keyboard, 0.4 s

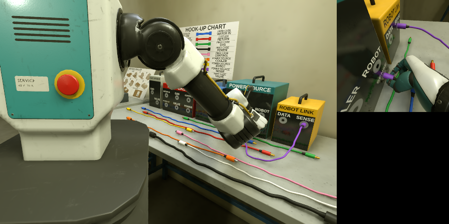R 441 328 872, 29 77 56, 72 21 -66, 3, tips 18 34 124, 16 60 125, 7 45 63, -10 43 56, -22 42 51. Base. Camera 377, 1 28 96, 100 -3 0

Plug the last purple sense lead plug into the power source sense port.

> d7 r4 w9 x3 B -1 0 -0.1
